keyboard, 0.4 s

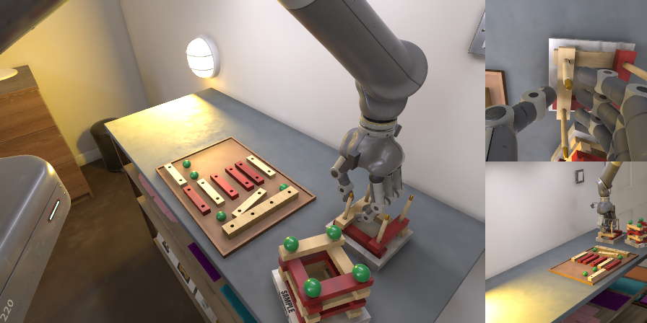R 226 445 432, 1 100 -1, 61 -2 -79, 25, tips 0 -26 176, 30 23 178, 0 23 179, -30 23 178. Base. Camera 531, -4 60 80, 100 6 0

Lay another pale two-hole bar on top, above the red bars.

> a4 r79 w5 q7 j1
